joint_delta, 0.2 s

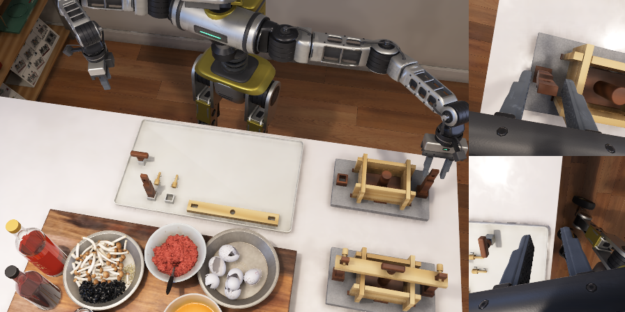R joints 107 66 -87 121 -74 102 -65, 351 -260 222, 0 0 -100, -84 -54 0, 34. L joints 97 110 -84 57 -87 83 -37, 187 771 159, 33 10 -94, 28 -96 0, 38. Torso joints 482. Base. Camera 1036 612 1432, -44 -27 -86, -46 89 -4

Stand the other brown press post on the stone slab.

L494496519496494512501500 B500500500
